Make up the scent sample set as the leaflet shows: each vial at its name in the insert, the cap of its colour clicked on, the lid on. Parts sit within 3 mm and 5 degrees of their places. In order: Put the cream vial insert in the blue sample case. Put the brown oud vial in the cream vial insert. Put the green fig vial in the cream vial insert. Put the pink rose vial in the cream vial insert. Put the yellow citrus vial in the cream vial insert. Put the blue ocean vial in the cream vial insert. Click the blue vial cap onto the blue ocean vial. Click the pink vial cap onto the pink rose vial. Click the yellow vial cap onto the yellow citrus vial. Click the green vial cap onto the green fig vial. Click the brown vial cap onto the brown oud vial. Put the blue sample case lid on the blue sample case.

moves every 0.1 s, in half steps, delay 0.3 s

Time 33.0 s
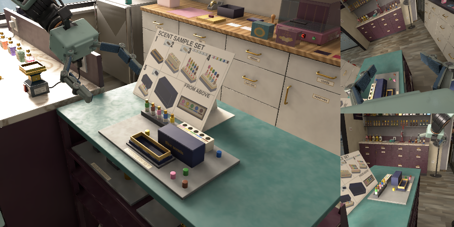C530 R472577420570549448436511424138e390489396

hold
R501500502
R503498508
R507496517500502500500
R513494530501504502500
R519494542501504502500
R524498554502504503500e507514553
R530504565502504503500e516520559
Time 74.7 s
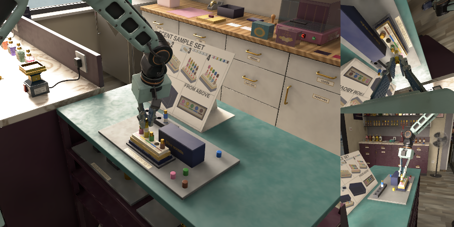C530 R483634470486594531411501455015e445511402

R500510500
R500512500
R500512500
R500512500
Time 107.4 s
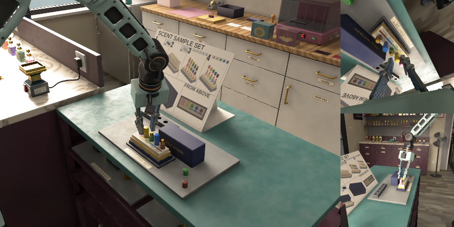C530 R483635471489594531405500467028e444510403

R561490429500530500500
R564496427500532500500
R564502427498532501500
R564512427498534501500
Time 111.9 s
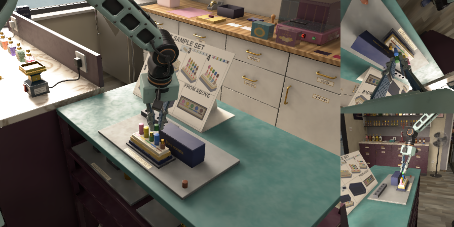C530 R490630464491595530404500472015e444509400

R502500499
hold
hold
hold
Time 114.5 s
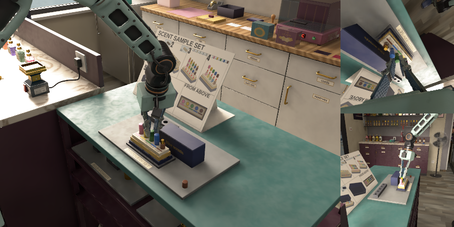C530 R488638465489595530405500468016e447512401

R499488498
R502470496500502500500
R514462478500508500500
R532468447500518500500
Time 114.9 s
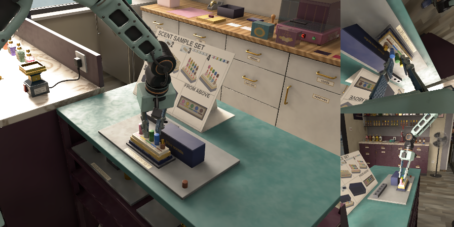C530 R488637465489595530405499468028e447512401

R543480425500526500500
R548490414500530500500
R549496413498532501500
R549502413498532501500
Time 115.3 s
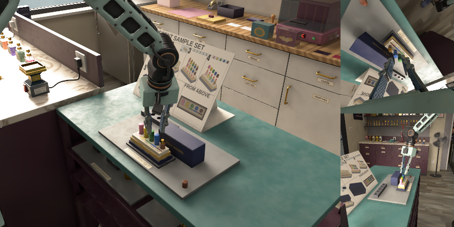C530 R494630455493595531402500480028e443507395

R549510413500532500500
R547522417500530500500
R541542429500526500500
R532564447499520498500
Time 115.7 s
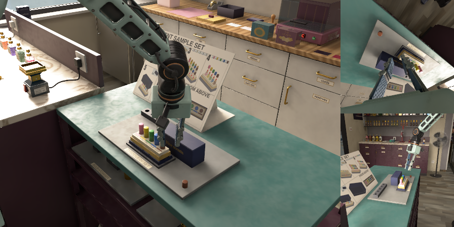C530 R504631437501595532400499504028e444506388

R520568465497512499500e535532498
R509554484e527526504
R502530496499502498500e516516501
R501512497e506506501
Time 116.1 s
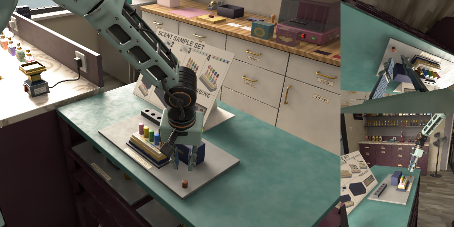C530 R511642425505595531402499519028e450512384

hold
R498500501500500500500
hold
R501506502
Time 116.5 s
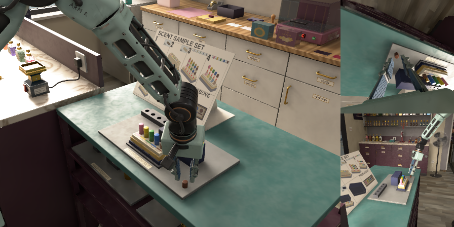C530 R512646424506595531402500519028e452514384

R503518501
R501528502
R500528500
R500520500
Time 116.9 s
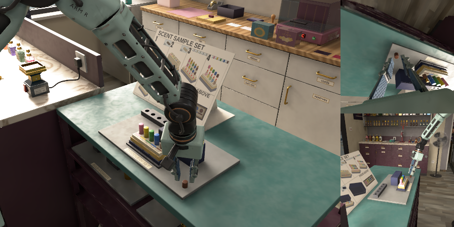C530 R512648424506595531402500519028e453515384

hold
hold
hold
hold
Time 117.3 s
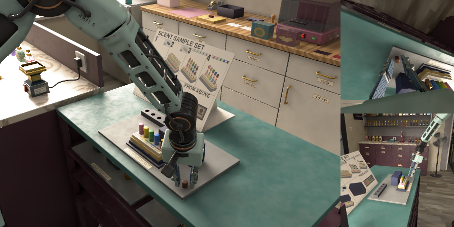C530 R512653424506595531402500519028e456518384

R500500500500500500479
hold
hold
hold
hold
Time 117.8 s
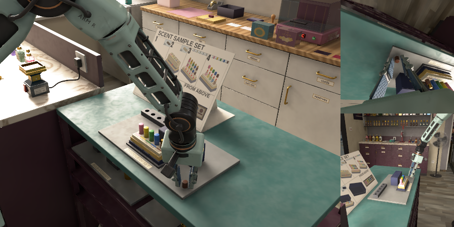C530 R512652424506595531402500519016e456517384

hold
R500488500
R498466501
R494440509500496500500
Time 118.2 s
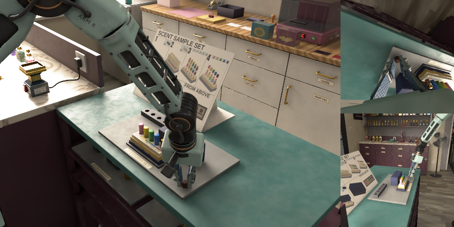C530 R512652424506595531402500519015e456517384

R489418522500488500500
R481418542500480500500
R471436561501472502500
R465462573499466503500
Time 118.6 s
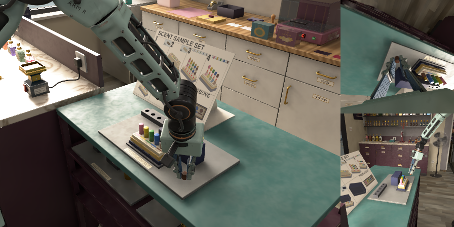C530 R511641426505595531401500516015e449511385

R464484578500462500500
R464496578500462500500
R466504574500464500500
R471508564502470499500
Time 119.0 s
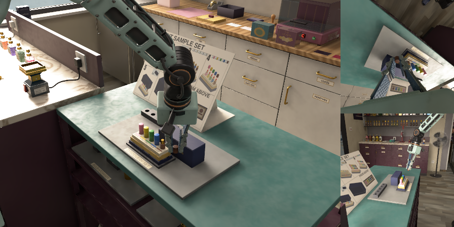C530 R503631441497595531400500492015e445508390

R478512546502478499500
R486508526503488501500
R494504509501496502500
hold
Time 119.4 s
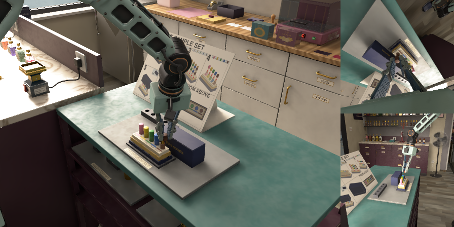C530 R497632454491595530405500469015e447511395

R502500499
hold
hold
R499502498
R499506498
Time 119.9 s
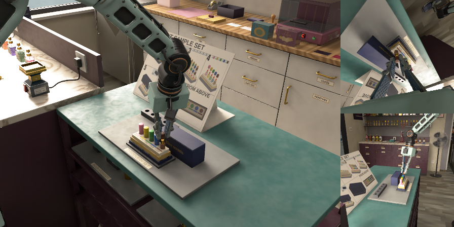C530 R497633456489595530405500468015e448511395

R502510499
R502510499
R500510500
R500512500
R500512500
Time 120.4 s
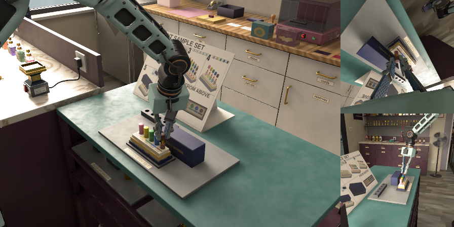C530 R497634455489595530405500468015e449512395

R500512500497500499500
R499510498
R500510500500500500500
R500514500
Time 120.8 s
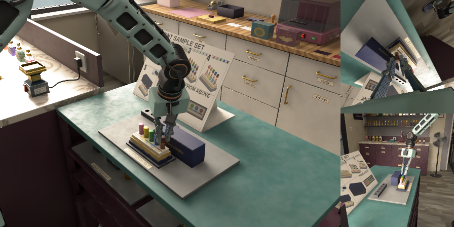C530 R497637455489595530405500468015e450513396

hold
R500510500
R500506500
R500502500
